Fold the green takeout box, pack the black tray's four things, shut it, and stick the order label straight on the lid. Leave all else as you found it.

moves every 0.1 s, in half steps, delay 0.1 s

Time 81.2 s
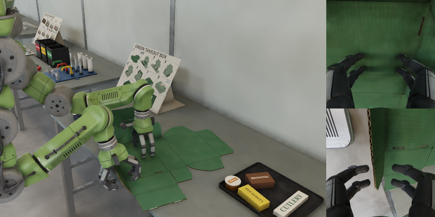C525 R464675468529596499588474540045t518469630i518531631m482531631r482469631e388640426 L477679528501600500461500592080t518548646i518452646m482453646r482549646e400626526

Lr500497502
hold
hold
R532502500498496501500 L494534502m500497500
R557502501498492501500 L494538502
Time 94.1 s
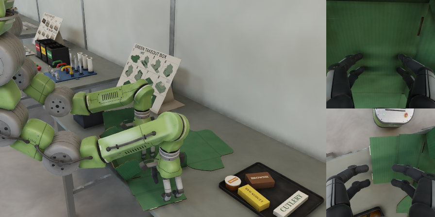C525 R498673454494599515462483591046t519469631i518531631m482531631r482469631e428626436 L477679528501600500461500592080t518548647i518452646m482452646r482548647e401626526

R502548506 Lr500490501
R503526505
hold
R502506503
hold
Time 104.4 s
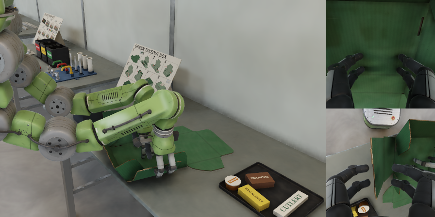C525 R492655466490597524463474589046t519469631i518531631m482531631r482469631e426615438 L477679528501600500461500592080t518548647i518452646m482452646r482549647e401627526

R575464555499500488500 Lr500487501
R583496566500500486500
R590512571500502483500
R591514573502502482500
R591516573501502480500
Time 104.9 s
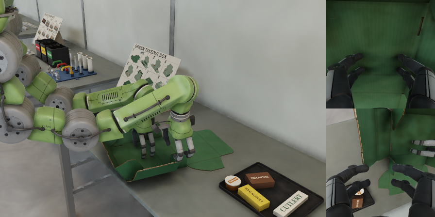C525 R510649480499597523461478589046t519469631i518531631m482531631r482469631e441611445 L477679528501600500461500592080t518548647i518452646m482452646r482548646e401627526

R588518575501500480500
R575526582500500483500
R558538589502502486500
R529554592502502489500
R505564590
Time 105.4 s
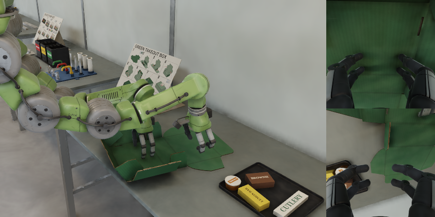C525 R530655500513596523459484590046t519469631i518531631m482531631r482469631e453607456 L477679528501600500461500592080t518548647i518452646m482452646r482548646e401627526

R488572577
R484572558 Li500500502
R484570529
R482558506
R470528489504498502500
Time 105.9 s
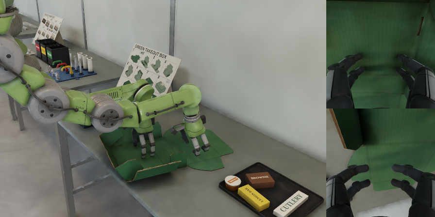C525 R528671517516596523459485590046t519469631i518531631m482531631r482469631e452608464 L477679529501600500461500592081t518548647i518451647m482452646r482548646e401627526

R460492482508498501500
R461468479512498504500
R463458482515496507500
R464458484516496508500t500500499 Lr500488502
R458462483514496510500 Li500501502
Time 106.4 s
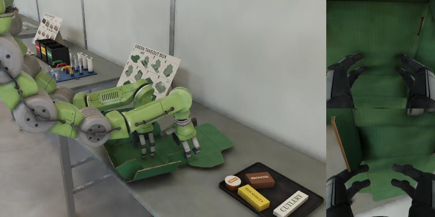C525 R518668513514594532457477587046t519469631i518531631m482531631r482469631e443617458 L477679529501600500461501592081t518548647i518451647m482452646r482548646e401627526

R452468480514496510500
R448476478513498508500
R442488477507498507500
R441498478503500505500
R443510479 Lr500487502
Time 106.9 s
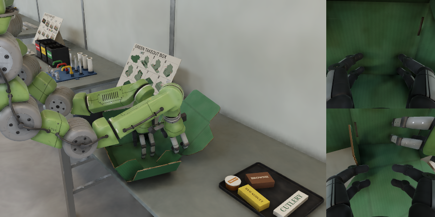C525 R505659508508590543455465582045t519470630i518531631m482531631r482469631e434622450 L477679528501600500461500592080t518548647i518452647m482452646r482549646e401627526

R446518479t499499501
R457524484
R472528488
R488530494
R499530498t500498501
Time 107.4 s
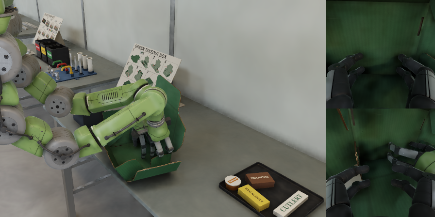C525 R492660503507590543456464582045t518470630i518531631m482531631r482469631e422627445 L477679528501600500461500592080t518548647i518452647m482452646r482548647e401627526

R504526502
Rt500495503
Rt500494504
Lr500488501
R508520504504498502500t501493505 L493532500t500498500i500503501m500504501r500491501
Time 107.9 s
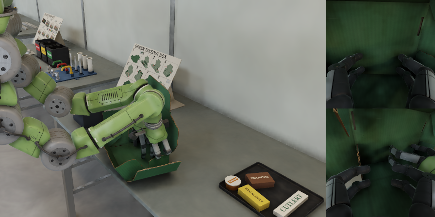C525 R491662503508591542456465583042t518472628i518531631m482531631r482469631e421627445 L477679529502600500461500592080t518548647i518451647m482452646r482548647e401627526

Rt501492505 L493494500t500492495i500508496m500509494r500491495
L490448500t500489490i500511491m500513488r500488489
Rt500492505 L493402500499502498500t500489488i500512488m500513485r500489485
Rt500491505 L483392497497502495500t500492490i500510487m500504493r500495490
L457414498490502485500t500498497i500504493m500503495r500497493
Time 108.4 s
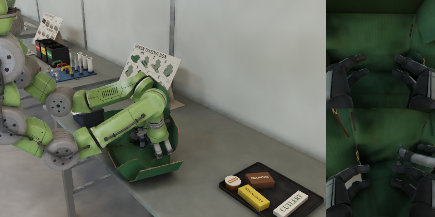C525 R492662503507591542457465583044t519471629i518531631m482531631r482469631e422627445 L475669529501600500462500592058t518537638i518463639m482466636r482534637e400625526

L433442503483502476500i500503496
Rt499492504 L420466505478504472500t500501501e393532507
Rt499492503 L417478505479504471500t500498496i500501499e385532503
L418486502479504471500t500498499i500502499m500502499r500497500
L422492501480504472500t500496499i500507498m500507498r500493499
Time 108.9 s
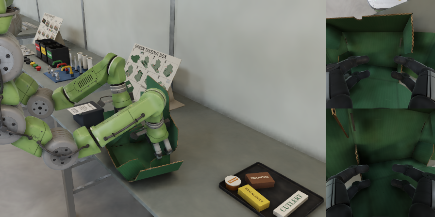C525 R492662504507591542456465583045t518470631i518531631m482531631r482469631e422627445 L460654529522596486466521592049t518534633i518469631m482469631r482531630e379630527

L447514501485504479500t500499500i500501500m500501500r500499500
Rt500494503 L474536501492502489500t500499498i500498501m500498501r500502501
L511534505496500498500i500496501m500496501r500504501
Rt500495502 L540520508496500505500
L554514511495500513500
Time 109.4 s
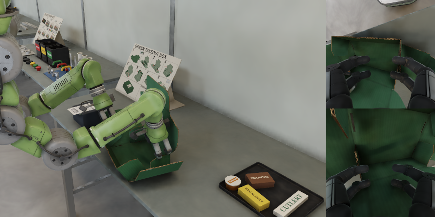C525 R492662503507591542456465583046t518469630i518531631m482531631r482469631e422627445 L449658529537589475473536589045t518531631i518470631m482470631r482530631e360635524

L554518511492500523500
Rt501495503 L548522513490500527500
Rt501495503 L542522514488500525500
L532520514491500519500
R499520498t500496503 L524516510495500511500t500502501
